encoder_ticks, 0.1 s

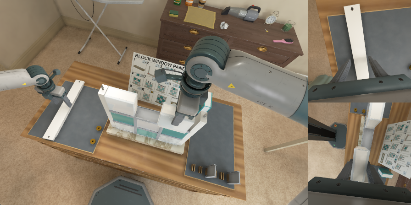R joints 122 33 -97 113 -61 90 -13, 492 -123 417, -1 -1 -100, 100 2 -1, 50. L joints 91 69 -115 101 -95 66 -143, 532 496 62, 0 1 -100, 8 -100 0, 69. Torso joints 795. Base. Camera 257 -59 878, 49 5 -87, 27 -96 10
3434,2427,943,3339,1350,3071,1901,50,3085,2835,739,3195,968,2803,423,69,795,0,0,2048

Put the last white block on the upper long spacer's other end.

3414,2445,920,3315,1315,3066,1859,40,3087,2838,740,3198,968,2804,424,69,795,0,0,2048
